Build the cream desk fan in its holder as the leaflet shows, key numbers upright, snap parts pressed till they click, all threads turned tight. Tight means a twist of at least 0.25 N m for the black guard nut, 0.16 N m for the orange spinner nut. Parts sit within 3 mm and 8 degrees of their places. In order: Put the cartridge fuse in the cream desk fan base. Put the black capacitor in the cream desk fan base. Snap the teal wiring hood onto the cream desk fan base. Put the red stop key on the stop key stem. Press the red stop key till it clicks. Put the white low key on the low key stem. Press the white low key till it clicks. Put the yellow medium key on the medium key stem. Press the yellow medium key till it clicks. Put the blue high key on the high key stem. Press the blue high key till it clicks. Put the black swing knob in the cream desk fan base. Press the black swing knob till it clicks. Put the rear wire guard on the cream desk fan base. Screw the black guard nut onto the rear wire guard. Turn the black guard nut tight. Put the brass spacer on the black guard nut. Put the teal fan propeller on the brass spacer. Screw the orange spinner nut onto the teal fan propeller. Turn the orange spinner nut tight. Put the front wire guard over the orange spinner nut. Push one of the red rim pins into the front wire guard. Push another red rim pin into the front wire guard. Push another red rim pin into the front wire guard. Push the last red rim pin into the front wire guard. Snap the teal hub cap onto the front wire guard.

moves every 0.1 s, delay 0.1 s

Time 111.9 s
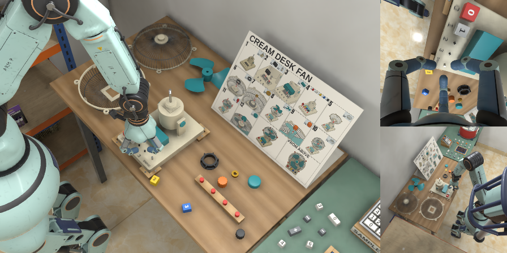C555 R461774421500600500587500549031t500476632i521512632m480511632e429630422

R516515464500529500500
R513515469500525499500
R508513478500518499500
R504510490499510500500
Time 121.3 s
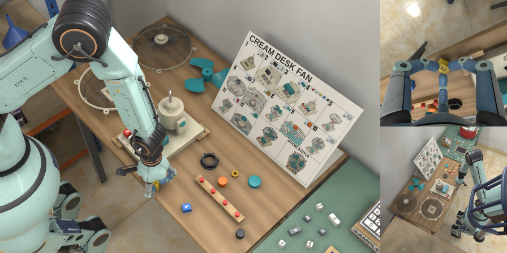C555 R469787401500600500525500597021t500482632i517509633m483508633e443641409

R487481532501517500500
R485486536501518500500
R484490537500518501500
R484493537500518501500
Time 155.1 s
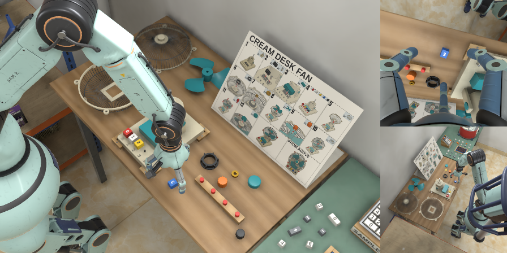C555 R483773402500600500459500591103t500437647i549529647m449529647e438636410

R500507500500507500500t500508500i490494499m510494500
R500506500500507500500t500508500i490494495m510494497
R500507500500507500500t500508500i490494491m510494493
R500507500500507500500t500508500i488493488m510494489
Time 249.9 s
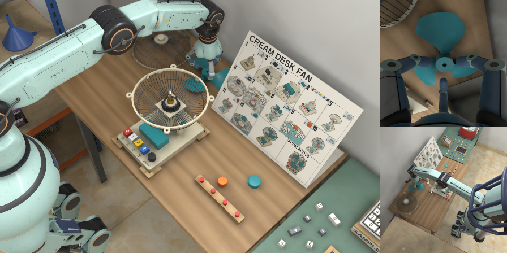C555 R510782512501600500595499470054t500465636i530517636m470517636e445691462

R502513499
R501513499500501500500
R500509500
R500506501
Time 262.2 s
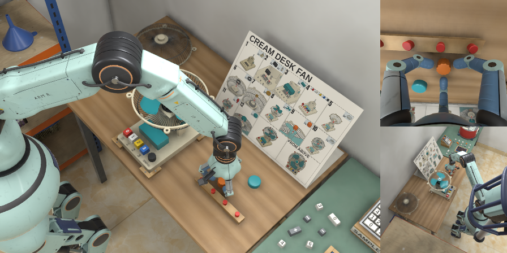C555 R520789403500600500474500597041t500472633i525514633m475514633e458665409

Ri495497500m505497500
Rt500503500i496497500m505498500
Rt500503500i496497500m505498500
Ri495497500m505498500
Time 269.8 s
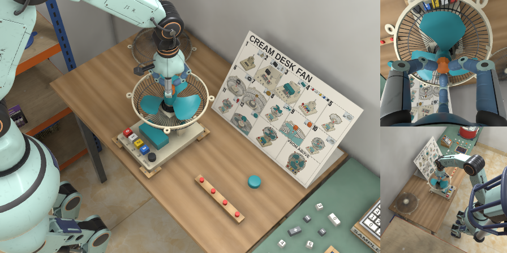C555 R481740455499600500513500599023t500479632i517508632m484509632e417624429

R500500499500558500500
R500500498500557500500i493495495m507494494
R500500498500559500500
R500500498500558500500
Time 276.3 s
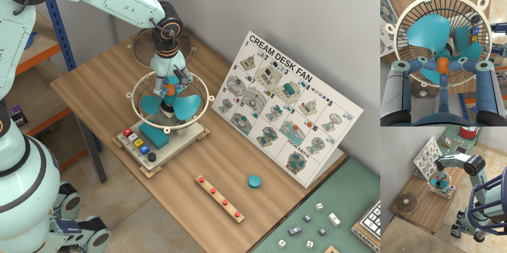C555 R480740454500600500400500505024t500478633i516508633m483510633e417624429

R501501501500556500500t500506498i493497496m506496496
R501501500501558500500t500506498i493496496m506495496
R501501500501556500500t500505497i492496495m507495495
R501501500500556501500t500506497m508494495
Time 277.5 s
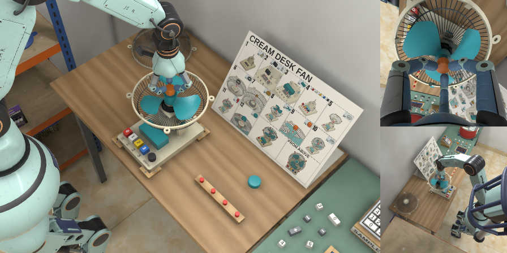C555 R481740455500600500587500549023t500479632i516509632m484511632e417624429

R500501498500557500500
R500501498501557500500
R500501498501557500500
R499501498500557500500
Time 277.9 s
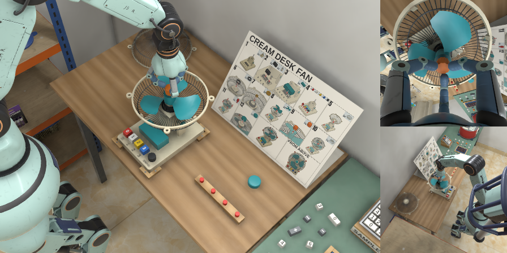C555 R481740454501600500594500465023t500479632i516509632m484511632e417624429

R499501498500557501500
R499501499501556501500
R499501499500557500500
R499501499500557500500
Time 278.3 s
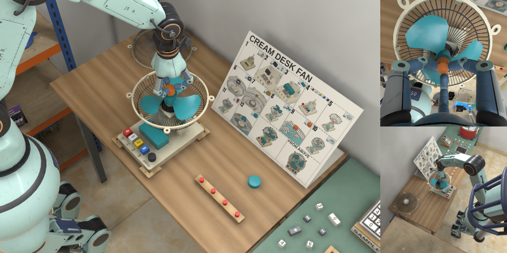C555 R481740454500600500534500406023t500479632i516509632m484510632e417624429

R499501500500557500500
R499501500500557500500
R499501500500557500500
R499501500500554500500
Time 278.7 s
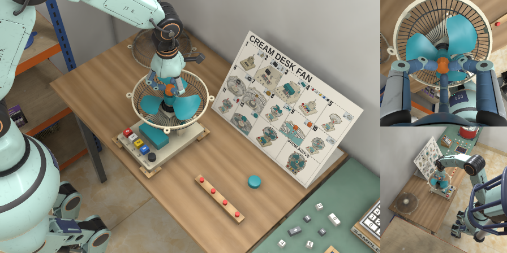C555 R480740454500600500450500413023t500479632i516509632m484510632e417624429

R499501500500534500500
hold
R500501500
hold
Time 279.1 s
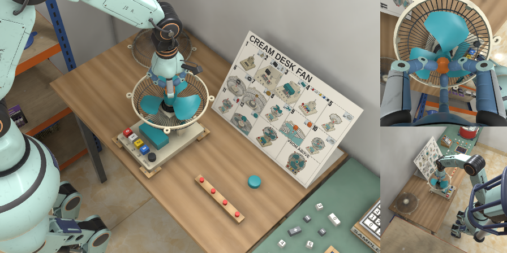C555 R480740454500600500420500440023t500479632i516509632m484510632e417624429

Rt500505497i493497496m506496496
R500501500500498501500t500502499i497499499m502498499
R500501500500496501500t500499500i501500500m499500500
R500501500500495500500t500496500i503502500m497502500
R500501500500494500500t500494500i505503500m495503500
R500500500500495500500i506504500m494504500
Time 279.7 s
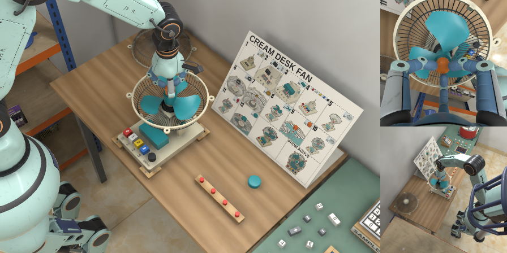C555 R480741454500600500422500437025t500477632i517509632m483510632e417624429

R500500500500492500500t500498500m496502500
R500500500500473500500
R500500500500453499500
R501500499500445499500
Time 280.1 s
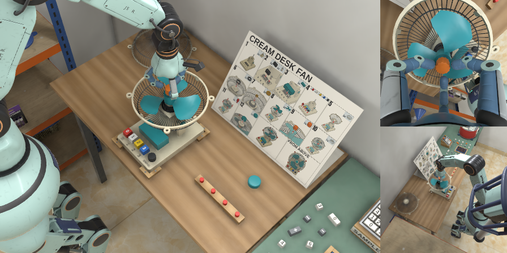C555 R480741454500600500438499422037t500473632i522513632m478514632e417624429

R501500499500443500500
R501500500500442500500
R500500500500442500500
R500500500500443500500
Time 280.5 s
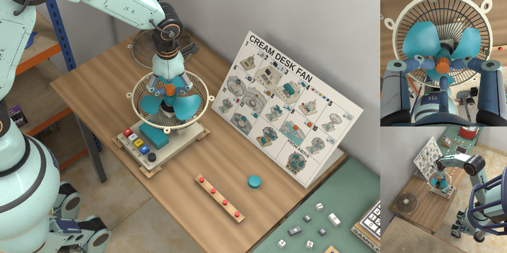C555 R481741454500600500518500402037t500473632i523513632m478514632e417624429

R501500500500442500500
R501500500500443499500
R500500500500443499500
R500500500499442500500
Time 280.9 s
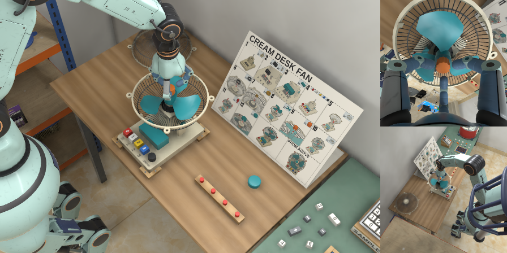C555 R481741454500600500587500450037t500473632i523513632m478513632e417624428

R501500501499442500500
R501500501500442500500
R500500501500443500500
R499500500500443499500
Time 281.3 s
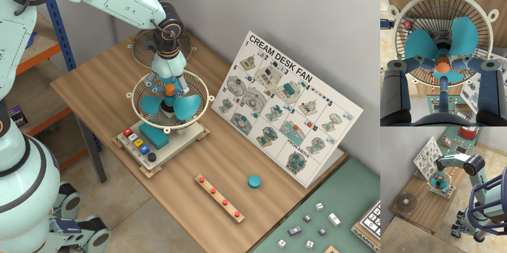C555 R481741454500600500594500535037t500473632i523513632m478513632e417624429

R499500501500443499500
R500500501499444500500
R500500500499443500500
R499500500500443500500
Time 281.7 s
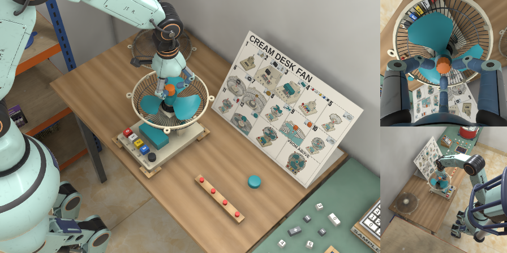C555 R481740454500600500534500594037t500473632i523513632m478513632e417624429

R499500500500443500500
R499500500500442499500
R500500500500443499500
R500500500499442499500
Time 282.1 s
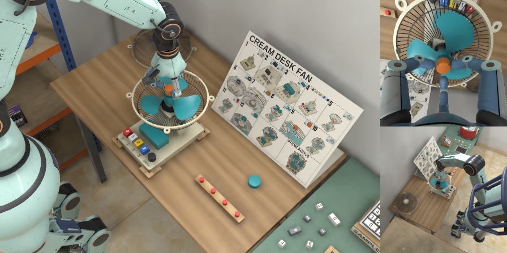C555 R480741454500600500451499587037t500473632i523513632m478513632e417624429

R499500500499443500500
R499500500500443500500
R500500499500448500500
R500500499500467500500
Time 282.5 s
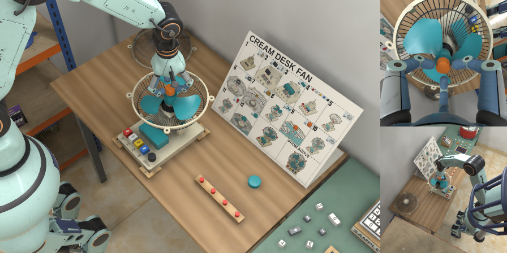C555 R480741454500600500402500518037t500473632i523513632m478513632e417624429

R500500500500488500500
hold
hold
R500500500500502500500t500506500i496498500m504497500
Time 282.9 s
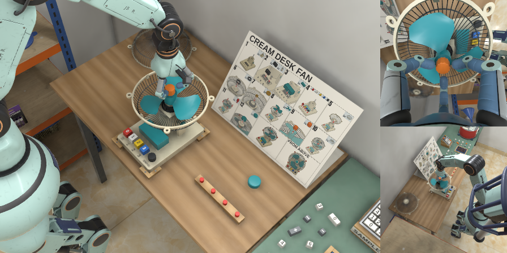C555 R480741454499600500401499488037t500473632i523513632m478513632e417624429

R500500500500504500500
R500500500500505500500t500505500i496498500m504497500
R500500500500505500500t500503500i496498500m504498500
R500500500500505500500t500498500i496498500m504498500
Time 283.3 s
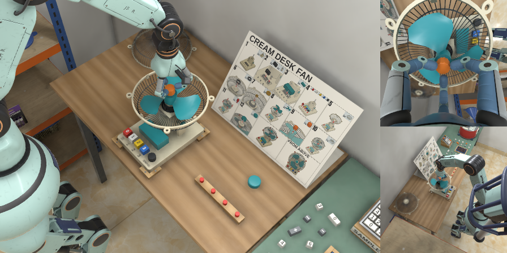C555 R480741454499600500400499493028t500479632i519511632m481511632e417624429

R500501500500508500500i496498500m504498500
R500501500500526500500i496497500m500499500
R500501500500546500500t500502500i498499499m502498499
R501501501500557500500t500505498i496498497m505497497
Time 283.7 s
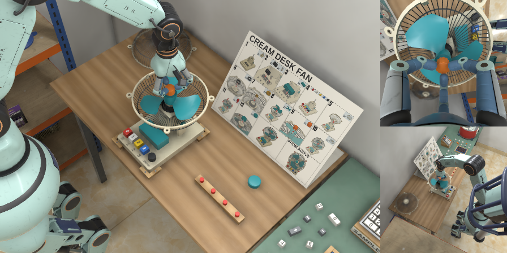C555 R480740454500600500401500513025t500477632i517509633m483510633e417624429

R502501501500558500500i496499497
R502501500500557500500i495498497m506496496
R501501500500557500500t500504498i493498496m506494496
R501501500501558500500i492497496
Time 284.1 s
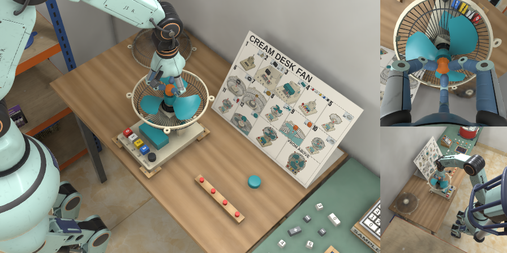C555 R480740455500600500445500584024t500479632i517508632m484511633e417624429

R502501500501558500500t500505497i492497495m507493495
R502501499500557501500i491496494m508493494
R502501499500558501500t500506497i490496494m509492494
R501501499501559500500
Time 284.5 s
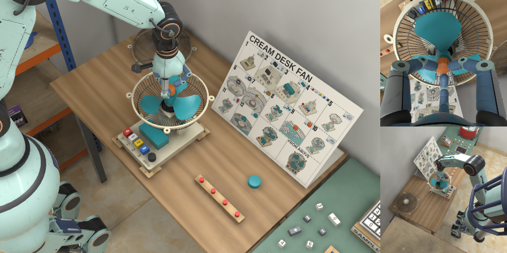C555 R480741455500600500528500596024t500479632i517509632m484511633e417624429

R501501498501558500500
R501501498500558501500
R501501498500557501500
R500501498501557500500
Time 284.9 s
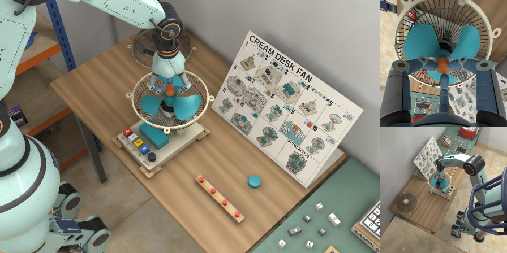C555 R481741455500600500592500539024t500479632i517508632m484511633e417624429

R500501498501557500500
R500501498500557500500
R499501498500558501500
R499501498500559500500
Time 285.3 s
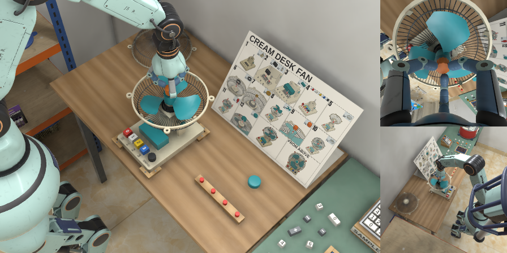C555 R481741454500600500590500456024t500479632i517508632m484511633e417624429

R499501498500557500500
R498501499501557500500
R498501499501559500500
R498501499500558501500
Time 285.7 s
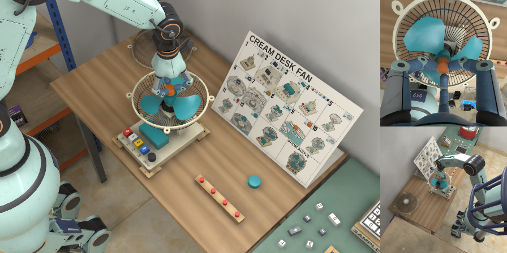C555 R481741454500600500523500403024t500479632i517508632m484511633e417624429

R498501500500557501500
R499501500500557500500
R499501500500553500500
R499501501500533500500
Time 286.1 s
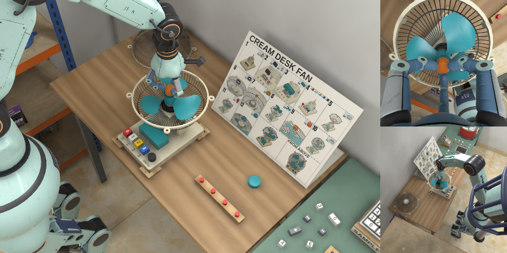C555 R480741454500600500440500420024t500478632i517508632m483511633e417624429

R499501501500513500500
hold
Ri490498494m508492494
R500500500500500500500
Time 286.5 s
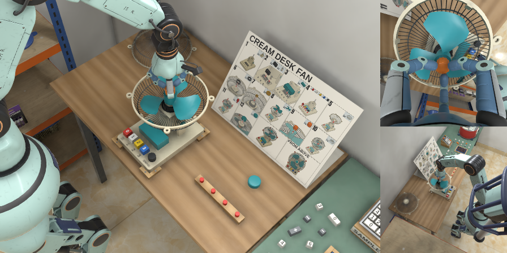C555 R480741454500600500419500441024t500478632i517508632m484511633e417624429

hold
hold
hold
R500500500
hold
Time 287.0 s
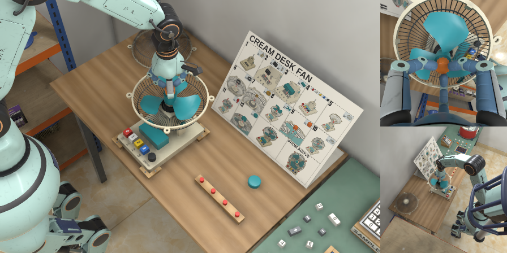C555 R480741454500600500419500441024t500478633i516509632m483510633e417624428

hold
hold
Ri492497495m509494494
R500501501500498500500t500503499i496498498m505497498
